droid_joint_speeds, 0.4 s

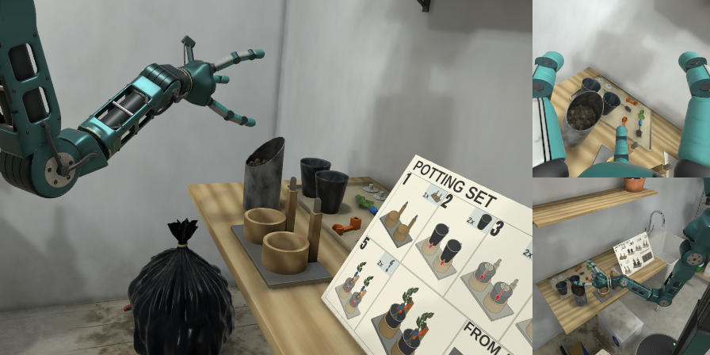R joints -12 6 113 30 -35 67, 628 90 1197, 98 -20 -7, -20 -98 0, 148, tips 0 -84 153, 73 42 153, -73 42 153. Torso joints 822. Base. Camera -150 -712 1367, 70 64 -32, 69 -72 7

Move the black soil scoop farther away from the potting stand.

[0.00, -0.02, -0.04, 0.05, 0.06, -0.06, 0.00, 0.000, 0.000, 0.000, 0.000, 0.000, 0.000, 0.000, 0.000, 0.000, -0.094, 0.000, 0.000, 0.000]
